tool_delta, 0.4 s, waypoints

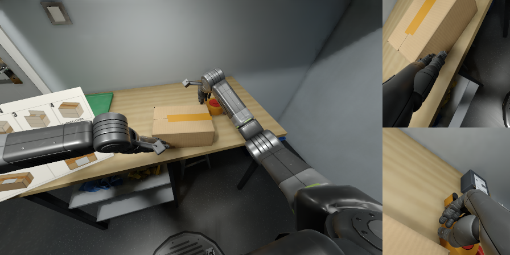R 60 451 626, -1 100 8, -9 -8 99, 5, tips 15 37 125, 21 57 125, 4 57 126, -12 57 122, -28 60 109. L -138 451 256, -6 97 -23, -27 -24 -93, 29, tips 55 -104 75, 27 -144 97, 4 -153 102, -18 -145 98, -40 -123 85. Base. Head -17 43. Camera 551, 1 72 69, 100 -2 0

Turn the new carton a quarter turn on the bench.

R490477510496500495501t500500500i500500500m500500500r500501500l500501500 L479477507500499504499t500500500i500500500m500500500r500500500l500500500 B500500500 E500500
